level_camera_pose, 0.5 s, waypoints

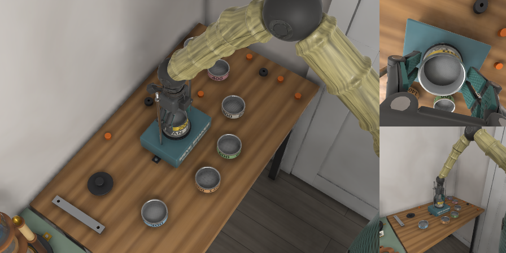R -44 1339 843, 0 100 1, 57 0 82, 87. Camera 1458, 0 86 52, 100 0 0
R489835461500600501557500582087

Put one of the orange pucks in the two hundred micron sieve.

R489832461500600501558499582089
